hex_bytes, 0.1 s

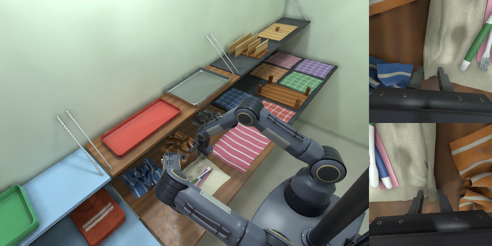R 5 989 753, -10 99 9, -71 -14 69, 31. L -157 989 595, -10 99 10, 71 14 -69, 31. Base. Camera 1013, -7 69 73, 100 10 0

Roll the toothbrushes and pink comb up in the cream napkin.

7FF8077948117FD800A3C7F880F79F800800800A2B800800800
